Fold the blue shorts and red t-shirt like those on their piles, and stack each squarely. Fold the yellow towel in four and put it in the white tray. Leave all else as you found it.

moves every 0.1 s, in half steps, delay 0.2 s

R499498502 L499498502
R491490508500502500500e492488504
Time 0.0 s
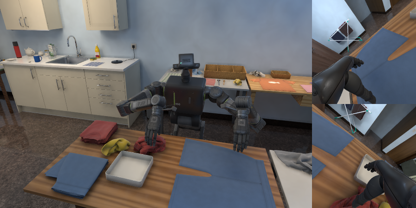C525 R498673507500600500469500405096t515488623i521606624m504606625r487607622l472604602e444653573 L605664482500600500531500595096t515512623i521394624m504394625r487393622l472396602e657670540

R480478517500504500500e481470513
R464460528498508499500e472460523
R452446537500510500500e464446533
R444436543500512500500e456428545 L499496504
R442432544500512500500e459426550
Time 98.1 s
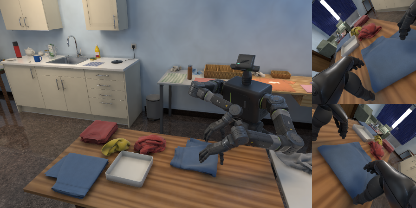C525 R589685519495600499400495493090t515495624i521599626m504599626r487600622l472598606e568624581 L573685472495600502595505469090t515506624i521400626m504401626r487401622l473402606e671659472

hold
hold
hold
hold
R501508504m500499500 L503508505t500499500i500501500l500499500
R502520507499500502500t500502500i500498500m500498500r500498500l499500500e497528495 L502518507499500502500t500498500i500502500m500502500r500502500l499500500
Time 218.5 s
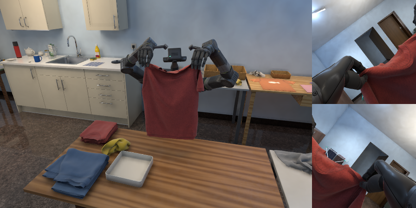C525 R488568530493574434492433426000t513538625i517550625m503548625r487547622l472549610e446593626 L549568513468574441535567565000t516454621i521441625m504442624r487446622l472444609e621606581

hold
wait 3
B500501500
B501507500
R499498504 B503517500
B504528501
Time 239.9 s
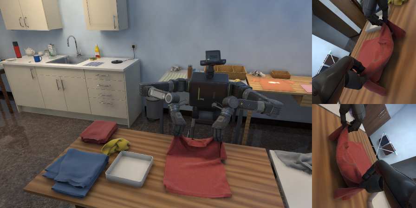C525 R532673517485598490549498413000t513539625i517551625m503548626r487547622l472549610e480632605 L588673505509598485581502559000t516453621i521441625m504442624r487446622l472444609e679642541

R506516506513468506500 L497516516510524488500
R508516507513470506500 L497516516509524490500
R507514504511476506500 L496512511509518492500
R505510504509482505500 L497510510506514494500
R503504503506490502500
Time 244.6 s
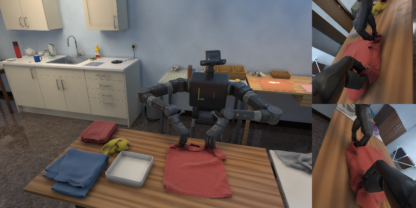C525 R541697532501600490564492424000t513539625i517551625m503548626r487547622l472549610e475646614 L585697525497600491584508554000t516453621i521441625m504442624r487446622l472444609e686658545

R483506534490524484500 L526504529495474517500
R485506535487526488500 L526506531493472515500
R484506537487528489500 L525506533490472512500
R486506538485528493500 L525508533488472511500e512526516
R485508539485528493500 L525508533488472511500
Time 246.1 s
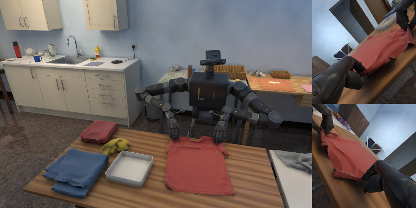C525 R533700548508594467522466409000t513539625i517551625m503548626r487547622l472549610e468654641 L597700538483594470548534581000t516453621i521442625m504442624r487446622l472444609e694673554

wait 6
R500504500510500503500t504523491m502494497r500501500l500501500 L500504500508500496500t502491496r500499500l500499500
R501508498517500505500t503512495i503494498m501503499r499508501l499507501e500486473 L500508500515500492500t501501500i499503499m500497501r500494500l499494500
R503506499t502493499i503510500m500514500r499520502l499518501 L500506500513500492500t500516503i500492500m500490501r500486500l498488500
R502500501506500502500t501483499i502521500m500519500r499523501l500521500 Lt499524503i500487500m500486501r500488499l501488500
Rt500481500i502522499m500521500r501515499l501518499 Lt499524503i500486500m500489501r500491500l501489500
Rt500486500i501515499r501508498l501509499 Lt499514501r500493500l501492500
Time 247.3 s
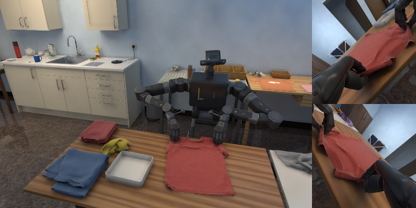C525 R533702547506596474523473406003t515537624i520554626m504556625r486560623l471560611e468653638 L597702538487597477549526583008t516461622i521439625m504436624r487437622l471436610e692672553

Rt500495500i501505500m500506500r501504499l501505499 Lt500505500i500497500
Rm500501500 Lt500501500
hold
Ri500499500
R501496503502498501500t500499500i500501500m500501500r500501500l500502500 L502496501502500501500t500501500i500499500m500498500r500498500l500498500
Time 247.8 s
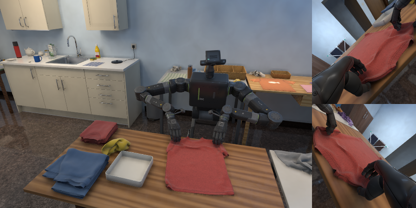C525 R533702548506597475523474406037t515521624i521573625m504572625r487573622l472575609e468653638 L597702539487597477549526583037t515479624i521427625m504428625r487428622l472426610e692672553

R498486506506496502500 L506488502505504497500
R493474510511492504500t500497500i500504500m500504500r500504500l500504500 L515476500511510493500t500503500i500496500m500496500r500496500l500496500
R485462514517488505500t500497500 L523462499514516490500
R478454516519484506500t500497500m500503500r500503500 L533452496516520490500t500503500m500497500r500497500l500497500e543438503
R472448516515486505500i500501500l500501500 L543448489513522492500
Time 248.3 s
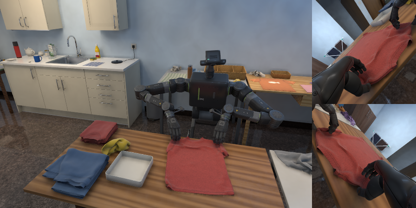C525 R531698549505598482528481406042t515518624i521576625m504575625r487576622l472578609e468649638 L600698539490598484555519582042t515481624i521424625m504425625r487424622l472422610e695667552

R464448516510488503500t500498500i500501500m500502500r500501500l500501500 L552448483509522492500t501502500i500499500m500498500r500498500l500498500
R458448514508488502500m500501500r500501500l500501500 L556450476506522494500r500499500
R456450513507488504500i500502500m500501500r500502500l500502500 L558450474506522494500t500502500i500498500r500499500
R456450513509490505500t500499500i500501500m500501500 L559450473508520494500i500499500
R456450513509490505500t500499500i500502500 L558450474506520494500i500499500m500499500r500499500l500499500
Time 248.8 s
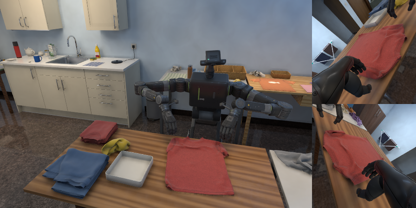C525 R522686553503600492540491409047t515516624i521577625m504578626r487578622l472580609e466642644 L612686534495600493570508571047t515484624i521423625m504422625r487422622l472420610e710653559

R456450513510490503500i500501500m500501500r500501500 L557448474506522495500r500499500
R460452513508490502500t500499500m500501500l500501500 L554452475506522495500t500501500i500499500r500499500
R467460511506492502500 L546460481506516495500r500499500
R477472507503494503500 L533472487504512495500
R488486505 L516486495
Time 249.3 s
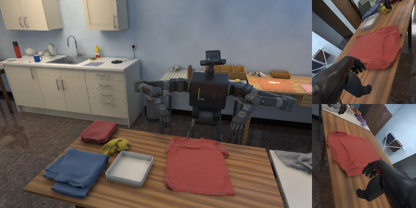C525 R512674556501600498547498412049t515515624i521579625m504579626r487579622l472582609e466640647 L625674528499600499582501558049t515485624i521421625m504421625r487421622l472419610e718646566

R497494503502498501500
hold
hold
hold
hold
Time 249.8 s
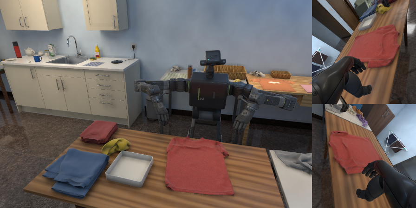C525 R510673557500600500549500413049t515515624i521579625m504579626r487579622l472582609e466639647 L627673527500600500583500556049t515485624i521421625m504421625r487420622l472419610e718645567

B501500502
B506499511
R500498500 B513497526
B522494542
B529493555
B535492565
B537492570
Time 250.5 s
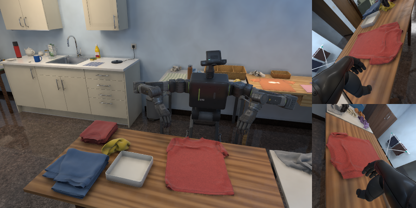C525 R515672544500600499556500417049t515515624i521579625m504579626r487579622l472582609e463639624 L635672524500600500578500563049t515486624i521421625m504421625r487420622l472419610e723645572

B538492572
B536493569
B533494562
B527494551
B520495539
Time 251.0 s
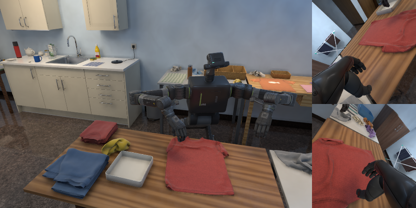C525 R536673505500600500575500434049t515515624i521579625m504579626r487580622l472582609e466639572 L657673517500600500560500580049t515486624i521421625m504421625r487420622l472419610e730645586

B511497523
hold
hold
hold
hold
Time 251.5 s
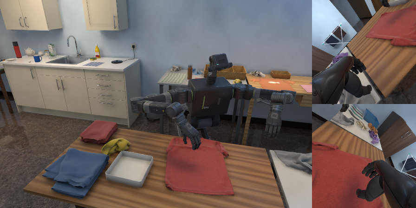C525 R547673493500600500581500442049t515515624i521579625m504579626r487580622l472582609e469639557 L666673516500600500552500586049t515486624i521421625m504421625r487420622l472419610e731645591

hold
R512502487 L485502500500498500500
R524506476t500501500i500499500m500499500r500499500l500499500 L468506502500496500500t500499500r500501500l500501499
R541514458 L447512502500492500500i500501500m500501500
R552518443l500498500 L433516500500490500500t500498500i500502500m500502500r500502500
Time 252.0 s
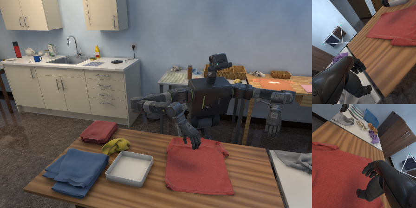C525 R548673492500600500581500441049t515515624i521579625m504579626r487580622l472582609e471639553 L664673516500600500551500586049t515486624i521421625m504421625r487420622l472419610e731646588

R560520435500498500500i500499500m500499500r500499500 L425520497500488500500t500495500
R560520435r500498500 L425520497500488500500t500498500m500502500r500502500l500501500
R560520437t500505500i500497500m500498500l500499500 L425518499500488500500t500497500i500502500
R560520437t500502500i500498500l500499500e561502440 L424518501498490499500t501492499i500505500m500503499r500502500l501502500
R560520437t500505500i500497500m500498500 L424518501498490499500t500499500i500500501m500501500
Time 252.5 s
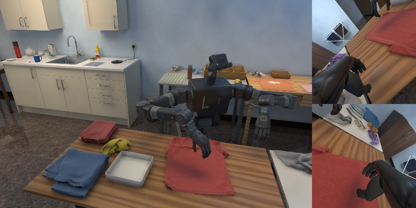C525 R561678477500600501582500442047t515516624i521578625m504578626r487578622l472580609e483641537 L648678515500600501543499590044t515482624i521423625m504423625r487423622l472420609e724649572

R560520437498498499500t500500501i500499500r500499500l500498500 L424520501500490500500t500496500i500502500m500502500r500502500l500502500e449510429
R560520437t500500501 L424520501499488502500t499503501i500499500m500500501e442510431
R560520437t501500500i500499500m500499500r500498500 L425518499499488502500i500501499r500502500l500502500e438512432
R560520437t500500499 L425518499500488500500t500502500i500501500m500501500r500501500e433514435
R560520437t500501500m500498500r500498500l500499500 L425518499500490500500t500499500i500502500m500502500r500501500l500502500e428514437
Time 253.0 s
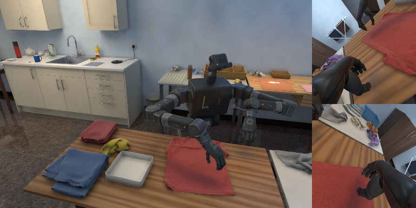C525 R576684460500600501582501443042t515519625i521575625m504576626r487576622l472578609e500643523 L628683515500600500534500594038t515479624i521425625m504425626r487425622l472423609e710652555

R560518435498498499500 L425518499500490500500t500495499i500501500m500502499r500501500e425514445
R557518438m500499500l500498500 L429520500500490500500t500499500i500501500e425516451
R548514448t500501500i500499500 L439514500498490499500t500497500i500501500m500502500r500501500e437510461
R534512465 L456510501t500502500m500500501
R519504481 L477504501499496502500t500501500
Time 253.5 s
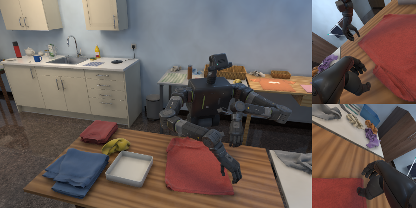C525 R591690444500600501583501444039t515520625i521574625m504574625r487574622l472576609e522645515 L610688514500600501525499597035t515477624i521427625m504427625r487427622l472425609e692656541

L491500503
R502496501497500501500
Lm500500499
hold
R497504501500498500500 L500504500m500501499r500501500l500501500
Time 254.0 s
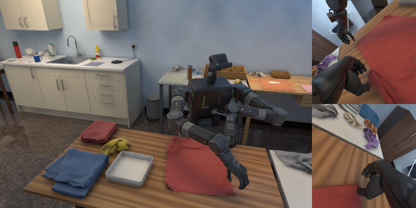C525 R594691440500600500583500444038t515520625i521573625m504574625r487574622l472576609e527645514 L605690514500600500522500597036t515478624i521428625m504427626r487427622l472425609e689656540

R496514501500496500500 L497514501500498500500m500501500
R492528498500492500500t500501500m500499500r500499500 L496528501500496500500t500499500m500500501r500502500l500502500
R487540494501490503500 L494540500500494500500t501492499i500504500m500501500
R485546493501488503500i500499500 L494544500498494499500t500501500i500500501m501500500r500502500l500502500
R487544496501490503500 L494544500t500494499i500503499m500503499
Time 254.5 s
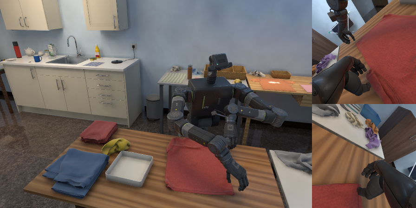C525 R593695439500600500585501447038t515521625i521573625m504573625r487574622l472576609e528649514 L605694514500600501521500598035t515478624i521428625m504428625r487428622l472426609e688660540

R492536499501492503500 L496534501500496500500t500501501i500501500m500502500
R496524501 L497524501t500495500i500504500m500501500r500505500l500505500
R499514502 L499514502t501491498i500506499m500502499
R501510503 L499510502t501488497i500508498m500503499r500505500l501505500
R501506503 L501506503t500493498i500505499r500504500l501504500
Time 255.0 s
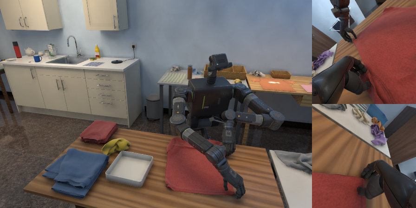C525 R591705438498600502588503453036t515521625i521572625m504573625r487573622l472576609e531653514 L603703514500600501517499599027t515473624i521432625m504430625r487432622l472430609e687665541

Lt500500501i500500501
Rt500501499i500501500 Lt499504502m500500501
Lt500505502r500502500l500502500
Lt500503501m500501501r500502500l500502500
Li500501500r500502500l500503500
